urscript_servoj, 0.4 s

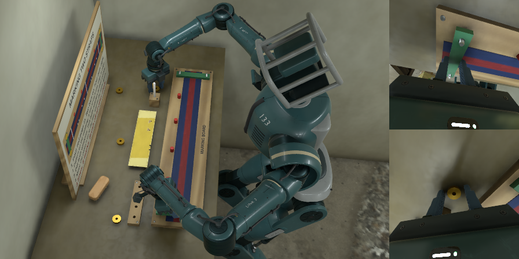R joints 99 58 -115 88 -85 73 -102, 490 -366 815, 0 0 -100, -76 -65 0, 45. L joints 94 47 -105 100 107 -93 47, 392 229 845, -37 4 -93, -8 -100 -1, 25. Torso joints 315. Base. Camera 398 1006 2262, -4 -62 -78, -100 0 5
servoj([1.7274, 1.0174, -2.0090, 1.5410, -1.4772, 1.2709, -1.7855]) # right
rq_move(150) # right
servoj([1.6391, 0.8202, -1.8272, 1.7471, 1.8589, -1.6241, 0.8235]) # left
rq_move(197) # left
set_torso([0.315])
set_base([0.000, 0.000, 0.0000])

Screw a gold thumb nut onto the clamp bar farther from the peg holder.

servoj([1.6299, 0.8181, -1.8294, 1.7441, 1.8524, -1.6166, 0.8221]) # left
rq_move(254) # left
